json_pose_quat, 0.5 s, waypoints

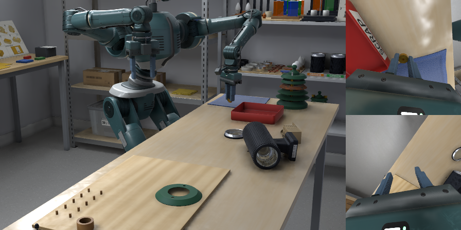R 443 -418 1005, 0 0 -100, 32 95 0, 60. L 361 171 808, 0 -1 -100, -96 28 0, 24. Base. Camera 1707 -1483 1311, -70 67 -27, 69 72 -1
{"right": {"position": [0.443, -0.418, 1.005], "rotation": [0.002, 0.160, 0.987, 0.000], "gripper": 0.060}, "left": {"position": [0.361, 0.171, 0.808], "rotation": [0.002, 0.601, -0.799, 0.002], "gripper": 0.024}, "base": [0.000, 0.000, 0.000]}

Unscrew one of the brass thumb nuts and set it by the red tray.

{"right": {"position": [0.442, -0.417, 1.005], "rotation": [0.002, 0.154, 0.988, -0.002]}, "left": {"position": [0.361, 0.171, 0.766], "rotation": [0.001, 0.583, -0.813, 0.005], "gripper": 0.014}}
